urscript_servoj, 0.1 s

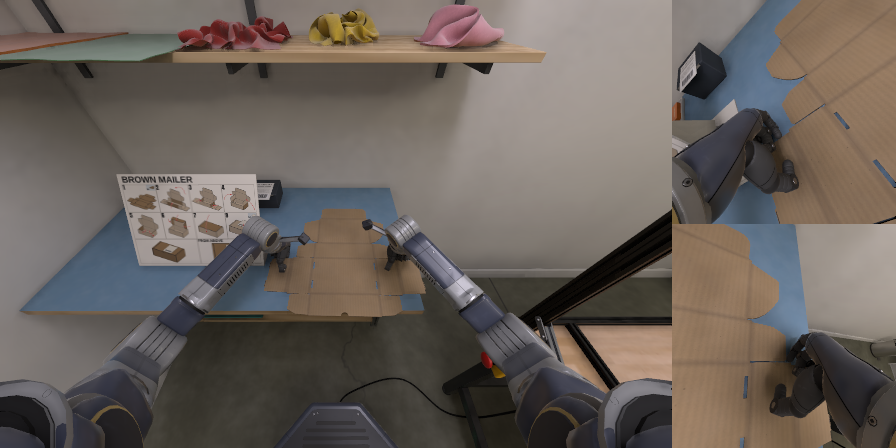R joints 32 45 -66 77 19 -86 63, 557 -187 803, -18 11 -98, 84 -50 -22, 23, tips 16 21 106, 16 76 109, 6 43 74, -10 40 66, -22 39 60. L joints 35 46 -68 78 30 -76 30, 556 170 803, -22 0 -98, -98 1 22, 22, tips 17 -21 107, 16 -74 108, 6 -44 74, -10 -40 66, -22 -39 60. Torso joints 575. Base. Head 0 45. Camera 115 0 1439, 70 0 -71, 0 -100 0
servoj([0.5530, 0.7863, -1.1469, 1.3477, 0.3280, -1.4958, 1.0926]) # right
rq_move(193) # right
set_thumb([0.016, 0.021, 0.106]) # right
set_index([0.016, 0.076, 0.109]) # right
set_middle([0.006, 0.043, 0.074]) # right
set_ring([-0.010, 0.040, 0.066]) # right
set_little([-0.022, 0.039, 0.060]) # right
servoj([0.6186, 0.7977, -1.1845, 1.3606, 0.5171, -1.3194, 0.5310]) # left
rq_move(195) # left
set_thumb([0.017, -0.021, 0.107]) # left
set_index([0.016, -0.074, 0.108]) # left
set_middle([0.006, -0.044, 0.074]) # left
set_ring([-0.010, -0.040, 0.066]) # left
set_little([-0.022, -0.039, 0.060]) # left
set_torso([0.575])
set_base([0.000, 0.000, 0.0000])
set_head([-0.0016, 0.7864])

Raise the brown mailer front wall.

servoj([0.5942, 0.7250, -1.1833, 1.4432, 0.3068, -1.5497, 1.1093]) # right
rq_move(199) # right
set_index([0.016, 0.071, 0.109]) # right
set_little([-0.021, 0.039, 0.060]) # right
servoj([0.7255, 0.7456, -1.2452, 1.4707, 0.4998, -1.3639, 0.5288]) # left
rq_move(199) # left
set_index([0.016, -0.071, 0.109]) # left
set_middle([0.006, -0.043, 0.074]) # left
set_ring([-0.010, -0.040, 0.065]) # left
set_little([-0.021, -0.039, 0.060]) # left
set_torso([0.574])
set_base([0.000, 0.000, -0.0001])
set_head([-0.0037, 0.7859])
